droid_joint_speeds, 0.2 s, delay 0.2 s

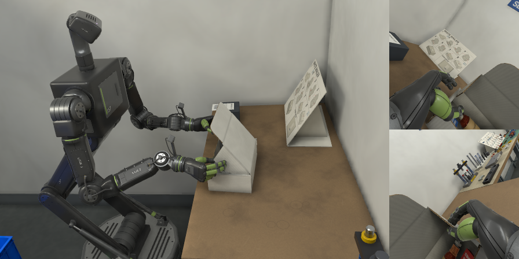R joints 4 12 -23 108 -43 -38 138, 561 -140 129, 84 53 -13, 53 -85 1, 5, tips 17 36 125, 25 56 125, 9 58 127, -10 43 56, -22 42 51. L joints 0 17 -29 115 -46 -43 139, 520 121 125, 81 -56 -18, -57 -82 -6, 50, tips 15 -15 124, 23 -80 125, 6 -79 125, -10 -41 64, -22 -40 57. Torso joints 384. Base. Camera 799 -1210 884, -25 84 -48, 97 23 -11

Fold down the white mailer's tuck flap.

[0.00, 0.00, 0.00, 0.00, 0.00, 0.00, 0.00, 1.00, 0.000, 0.000, 0.000, 0.000, 0.000, 0.000, 0.000, 0.000, 0.000, 0.000, 0.000, 0.000, 0.000, 0.000, 0.000, 0.02, 0.28, -0.18, 0.42, 0.09, -0.29, -0.71, 0.50, 0.000, 0.000, 0.000, 0.000, 0.005, 0.001, 0.000, 0.000, 0.000, 0.000, 0.000, 0.000, 0.000, 0.000, 0.000, 0.000, 0.000, 0.000, 0.00]
